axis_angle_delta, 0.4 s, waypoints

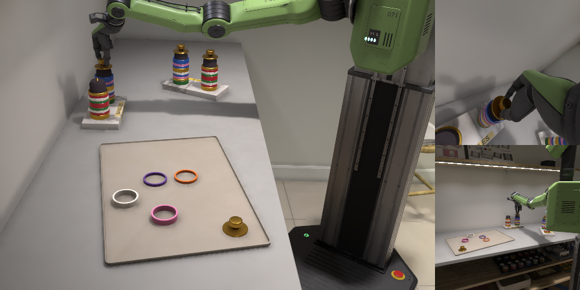R 403 -766 963, 0 0 -100, -32 -95 0, 14, tips 13 26 125, 18 64 125, 7 45 69, -10 41 62. Base. Camera 1400 349 1450, -74 -49 -47, -57 82 5

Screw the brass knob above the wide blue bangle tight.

position: 0.1 0.0 0.1; rotation: 0.04 0.67 -0.74 0.2; gripper: 1.9; thumb: 0.3 -0.3 -0.1; index: -0.3 0.6 0.0; middle: 0.0 0.0 -0.1; ring: 0.0 0.0 0.0
base: 0.0 0.0 0.0
